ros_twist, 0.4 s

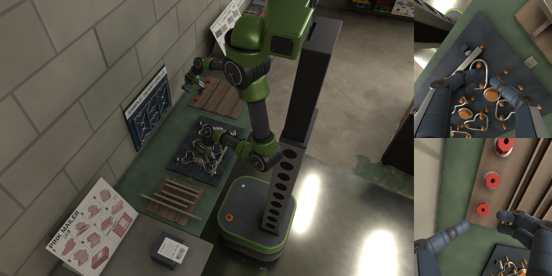R 571 -291 874, -6 -2 -100, -92 -39 6, 42, tips 0 -30 129, 12 29 131, -12 29 131. L 277 176 864, -9 -5 -99, 76 64 -10, 22, tips 0 21 145, 12 -19 147, -12 -19 147. Base. Camera -174 1029 2211, 29 -58 -76, -91 -42 -4

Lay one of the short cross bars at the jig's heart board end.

right_twist: {linear: {x: 0.000, y: 0.000, z: 0.000}, angular: {x: 0.00, y: 0.00, z: 0.00}}
right_gripper: {position: 0.042}
right_thumb: {thumb_x: 0.000, thumb_y: 0.000, thumb_z: 0.000}
right_index: {index_x: 0.000, index_y: 0.000, index_z: 0.000}
right_middle: {middle_x: 0.000, middle_y: 0.000, middle_z: 0.000}
left_twist: {linear: {x: 0.065, y: 0.257, z: 0.000}, angular: {x: -0.01, y: -0.02, z: 1.03}}
left_gripper: {position: 0.022}
left_thumb: {thumb_x: 0.000, thumb_y: 0.000, thumb_z: 0.000}
left_index: {index_x: 0.000, index_y: 0.000, index_z: 0.000}
left_middle: {middle_x: 0.000, middle_y: 0.000, middle_z: 0.000}
cmd_vel: {linear: {x: 0.000, y: 0.000}, angular: {z: 0.000}}
